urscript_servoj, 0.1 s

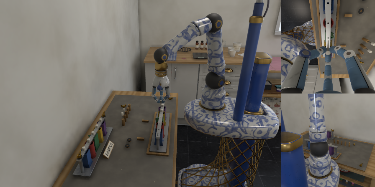R joints -37 4 -4 115 1 60 62, 364 197 1102, 0 0 -100, 87 -50 0, 9, tips 0 -13 146, 10 6 147, -11 6 146. Torso joints 589. Base. Camera 271 1263 1681, 17 -88 -45, -98 -17 -4
servoj([-0.6403, 0.0785, -0.0701, 2.0102, 0.0111, 1.0514, 1.0845])
rq_move(239)
set_thumb([0.000, -0.013, 0.146])
set_index([0.010, 0.006, 0.147])
set_middle([-0.011, 0.006, 0.146])
set_torso([0.589])
set_base([0.000, 0.000, 0.0000])

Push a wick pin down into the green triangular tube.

servoj([-0.6355, 0.0899, -0.0696, 2.0318, 0.0300, 1.0099, 1.0702])
rq_move(255)
set_thumb([0.000, -0.001, 0.140])
set_index([-0.006, -0.003, 0.137])
set_middle([0.004, -0.002, 0.137])
